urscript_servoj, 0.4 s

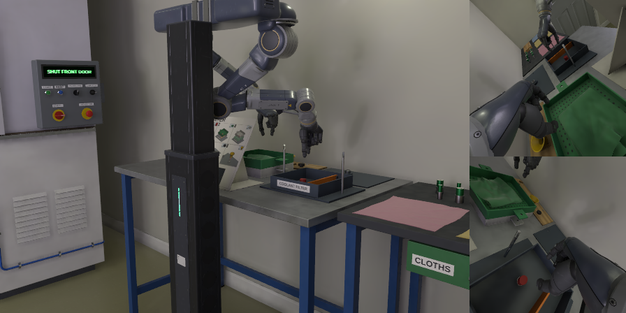R joints 76 -46 -39 126 11 -77 -75, 323 -145 999, 3 3 -100, 91 42 4, 30, tips 15 16 124, 15 77 126, 6 43 74, -10 41 66, -21 39 59. L joints 46 93 -130 78 -22 48 77, 459 184 1035, 0 -9 -100, 4 100 -9, 26, tips 15 -19 124, 15 -75 125, 7 -44 74, -10 -40 66, -22 -39 60. Torso joints 773. Base. Camera -994 -1153 1270, 67 72 -17, 73 -68 -1
servoj([1.3293, -0.7979, -0.6874, 2.1987, 0.1928, -1.3355, -1.3075]) # right
rq_move(176) # right
set_thumb([0.015, 0.016, 0.124]) # right
set_index([0.015, 0.077, 0.126]) # right
set_middle([0.006, 0.043, 0.074]) # right
set_ring([-0.010, 0.041, 0.066]) # right
set_little([-0.021, 0.039, 0.059]) # right
servoj([0.8039, 1.6193, -2.2607, 1.3653, -0.3786, 0.8302, 1.3433]) # left
rq_move(186) # left
set_thumb([0.015, -0.019, 0.124]) # left
set_index([0.015, -0.075, 0.125]) # left
set_middle([0.007, -0.044, 0.074]) # left
set_ring([-0.010, -0.040, 0.066]) # left
set_little([-0.022, -0.039, 0.060]) # left
set_torso([0.773])
set_base([0.000, 0.000, 0.0000])

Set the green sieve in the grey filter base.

servoj([1.4105, -0.6938, -0.9178, 2.2629, 0.0768, -1.5229, -1.1775]) # right
set_ring([-0.010, 0.040, 0.065]) # right
servoj([0.9100, 1.6025, -2.2550, 1.2732, -0.4564, 0.9479, 1.3005]) # left
rq_move(185) # left
set_index([0.015, -0.076, 0.125]) # left
set_little([-0.021, -0.039, 0.059]) # left
